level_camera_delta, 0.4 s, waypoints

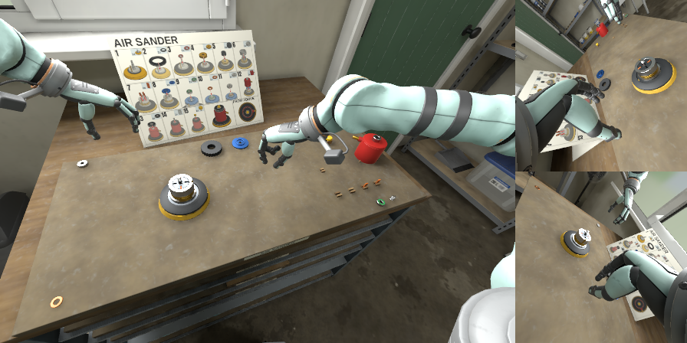R 57 333 331, -9 100 3, -93 -9 35, 5, tips 13 26 105, 13 52 105, 5 36 62. L -284 312 379, 0 100 0, -86 0 -51, 62, tips 12 -2 105, 20 -76 105, 5 -77 106. Base. Head -21 36. Camera 478, 6 74 67, 100 -8 0

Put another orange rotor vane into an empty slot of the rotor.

R640510523500552499499t500499500i500500500m500500500 L500500500500500500501t500500500i500500500m500500500 B500500500
